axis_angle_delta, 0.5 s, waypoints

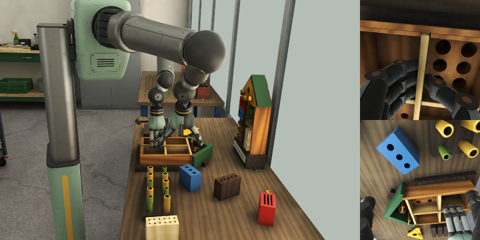R 313 -197 182, 10 30 -95, -94 33 1, 126, tips 0 -75 145, 23 95 135, 0 74 147, -23 95 135. L 285 38 71, -1 -7 -100, 26 96 -7, 3, tips 0 12 144, 23 -9 147, 0 -9 147, -23 -9 147. Base. Camera -92 -1209 659, 34 88 -33, 94 -35 4

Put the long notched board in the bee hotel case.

right position: 0.0 0.0 0.0; thumb: 0.0 0.0 0.0; index: 0.0 0.4 -0.4; middle: 0.0 0.0 0.0; ring: 0.0 0.4 -0.4
left position: 0.0 -0.1 -0.4; rotation: -0.73 -0.67 -0.11 0.1; gripper: 0.0; thumb: 0.0 -2.1 -1.1; index: 0.0 1.1 -0.5; middle: 0.0 1.4 -0.6; ring: 0.0 1.3 -0.6
base: 0.0 0.0 0.0
